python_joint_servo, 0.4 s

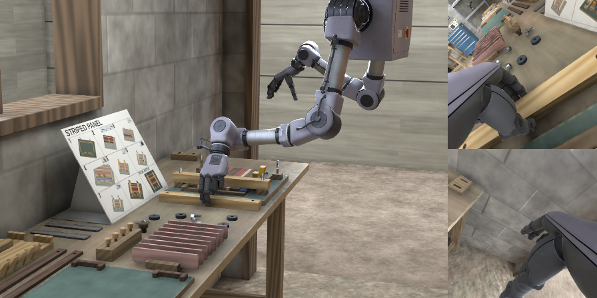R joints 6 20 122 17 -90 10, 480 -339 237, 0 0 -100, 100 0 0, 96, tips 15 -12 123, 26 105 124, 5 106 125, -16 106 122, -40 102 103. L joints -2 20 82 -17 -87 102, 357 520 24, 0 0 -100, 17 -98 0, 33, tips 15 -22 124, 23 -70 126, 5 -70 126, -11 -40 66, -27 -38 59. Torso joints 582. Base. Camera -630 2303 597, 46 -87 -20, -88 -47 1
right.servo_j([0.105, 0.348, 2.133, 0.297, -1.564, 0.183])
right.gripper.move(0.096)
right.move_thumb(0.015, -0.012, 0.123)
right.move_index(0.026, 0.105, 0.124)
right.move_middle(0.005, 0.106, 0.125)
right.move_ring(-0.016, 0.106, 0.122)
right.move_little(-0.040, 0.102, 0.103)
left.servo_j([-0.040, 0.346, 1.439, -0.290, -1.517, 1.772])
left.gripper.move(0.033)
left.move_thumb(0.015, -0.022, 0.124)
left.move_index(0.023, -0.070, 0.126)
left.move_middle(0.005, -0.070, 0.126)
left.move_ring(-0.011, -0.040, 0.066)
left.move_little(-0.027, -0.038, 0.059)
torso.move(0.582)
base.move(0.000, 0.000, 0.000)

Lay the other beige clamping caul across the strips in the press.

right.servo_j([0.105, 0.346, 2.132, 0.295, -1.565, 0.182])
left.servo_j([-0.044, 0.355, 1.468, -0.282, -1.541, 1.765])
left.gripper.move(0.015)
left.move_thumb(0.019, -0.060, 0.110)
left.move_index(0.020, -0.050, 0.119)
left.move_middle(0.005, -0.050, 0.117)
left.move_ring(-0.011, -0.041, 0.060)
left.move_little(-0.027, -0.038, 0.055)
